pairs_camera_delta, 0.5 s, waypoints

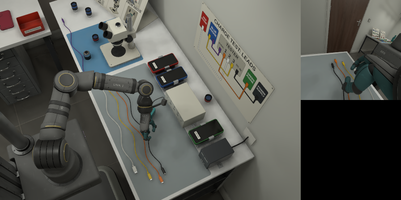R 8 153 1263, 38 64 67, -46 76 -47, 13, tips 14 22 90, 15 58 92, 5 37 63. Base. Camera 1300, 0 -50 -87

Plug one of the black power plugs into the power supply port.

position x=-5 y=+20 z=-16 rotation rx=-0.1 ry=+11.8 rz=+20.2 grip=+1 thumb thumb_x=+0 thumb_y=-1 thumb_z=+0 index index_x=+0 index_y=+0 index_z=+0 middle middle_x=+0 middle_y=+0 middle_z=+0 | base forward=+0 left=+0 turn_left=+0.0
